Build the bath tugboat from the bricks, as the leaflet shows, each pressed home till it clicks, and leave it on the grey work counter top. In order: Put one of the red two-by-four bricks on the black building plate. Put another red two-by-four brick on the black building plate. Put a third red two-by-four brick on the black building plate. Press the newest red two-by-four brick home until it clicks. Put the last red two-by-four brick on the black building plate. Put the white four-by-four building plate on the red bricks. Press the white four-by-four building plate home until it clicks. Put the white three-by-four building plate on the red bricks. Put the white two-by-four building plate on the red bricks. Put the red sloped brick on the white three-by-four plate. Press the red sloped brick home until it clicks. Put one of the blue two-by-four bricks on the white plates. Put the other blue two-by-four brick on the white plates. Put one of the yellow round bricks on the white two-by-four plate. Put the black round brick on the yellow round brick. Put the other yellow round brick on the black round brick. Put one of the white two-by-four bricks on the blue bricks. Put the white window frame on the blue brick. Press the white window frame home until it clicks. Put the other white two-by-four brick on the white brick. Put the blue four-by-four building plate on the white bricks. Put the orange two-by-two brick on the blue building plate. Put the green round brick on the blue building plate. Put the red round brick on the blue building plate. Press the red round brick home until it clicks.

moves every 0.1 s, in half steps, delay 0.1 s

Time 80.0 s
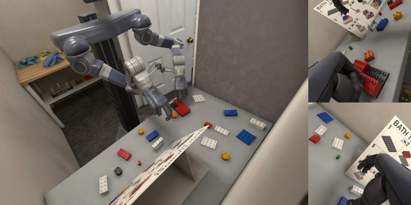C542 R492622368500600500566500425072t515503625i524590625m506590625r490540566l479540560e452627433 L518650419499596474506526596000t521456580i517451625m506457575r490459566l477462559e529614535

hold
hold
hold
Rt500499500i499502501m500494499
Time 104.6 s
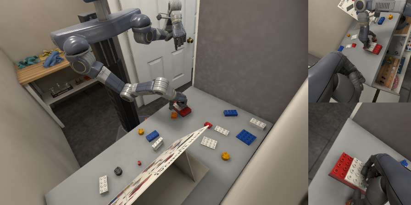C542 R514654405495600498585505553022t517521606i517572607m506543574r490541566l478539559e442637430 L523597481500600500494500600000t521456580i517452625m506457575r490459566l477462559e513599561

R496524500i499501501
R496530500i499502502
R493534498i499503504
R492540497
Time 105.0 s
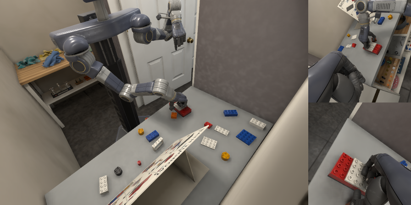C542 R514655406498600498585503553020t517521606i517570603m506543574r490541566l478539559e441638430 L523597481501600500494501600000t521456580i517452625m506457575r490459566l477462559e513599561

R490546497i498505507
R490550497i498506509
R488550496
R488546496i497509511
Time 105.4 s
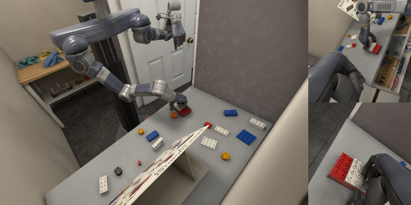C542 R515656406501600499585500553020t516521606i518569601m506543574r490541566l478539559e440638430 L522597481501600499494501600000t521456580i517452625m506457575r490459566l477462559e513599561

R488526496i497510511
R488504496i497510511e510494505
R492492497i497510509
R497484499
